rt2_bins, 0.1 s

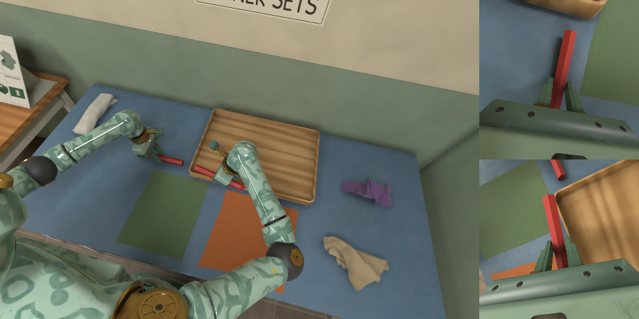R 518 -208 113, 7 41 -91, 98 -18 -1, 24. L 584 60 27, 1 -35 -94, -100 0 -1, 24. Base. Camera 136 -342 874, 53 8 -85, 24 -97 5

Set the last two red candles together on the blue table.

0 128 128 128 128 128 128 207 128 128 127 128 128 128 208 128 128 128
